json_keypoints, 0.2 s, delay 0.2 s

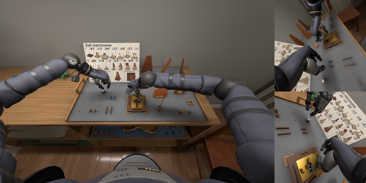R 524 25 916, 0 -1 -100, 79 62 0, 10, tips 17 29 106, 18 65 107, 6 43 74, -10 41 66, -21 39 59. L 533 203 966, 0 0 -100, -26 96 0, 7, tips 15 -31 124, 15 -63 125, 6 -44 74, -10 -40 66, -21 -39 60. Base. Head 0 50. Camera 127 0 1411, 64 0 -77, 0 -100 0
{"right": {"points": [523.3, 25.3, 1036.2, 511.8, 15.3, 916.2, 535.6, 34.0, 916.2], "thumb": [17.3, 28.7, 106.5], "index": [17.6, 64.9, 107.4], "middle": [6.1, 43.2, 74.0], "ring": [-9.9, 40.6, 66.0], "little": [-21.1, 39.3, 59.5]}, "left": {"points": [533.2, 202.8, 1086.5, 529.8, 215.8, 966.5, 536.9, 189.8, 966.5], "thumb": [14.9, -31.2, 124.5], "index": [15.2, -62.7, 125.5], "middle": [5.9, -43.5, 74.1], "ring": [-9.8, -40.1, 65.7], "little": [-21.3, -38.9, 59.7]}, "base": [0.0, 0.0, 0.000], "head": [0.002, 0.873]}

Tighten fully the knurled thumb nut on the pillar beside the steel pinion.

{"right": {"points": [523.9, 27.6, 1018.8, 512.5, 17.2, 898.8, 535.5, 36.6, 898.8], "thumb": [16.8, 28.6, 106.7], "index": [17.6, 64.8, 107.4], "middle": [6.6, 43.1, 74.2], "ring": [-9.9, 40.8, 66.4], "little": [-21.0, 39.6, 59.0]}, "left": {"points": [533.1, 202.9, 1086.5, 529.8, 215.9, 966.5, 536.8, 190.0, 966.5], "thumb": [15.0, -31.5, 124.5], "index": [15.7, -63.3, 125.6], "middle": [5.7, -43.7, 74.2], "ring": [-9.8, -40.0, 65.7], "little": [-20.9, -39.5, 58.9]}, "head": [0.004, 0.872]}
